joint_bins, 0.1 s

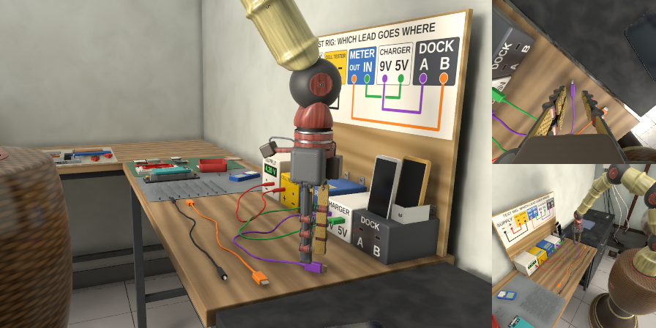R joints 54 30 34 83 1 32 28, 384 -476 47, 1 0 -100, -99 -14 -1, 34. Torso joints 266. Base. Camera -234 -738 328, 83 53 -20, 54 -84 0

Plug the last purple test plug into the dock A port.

128 130 128 127 127 127 130 50 128 128 128 128
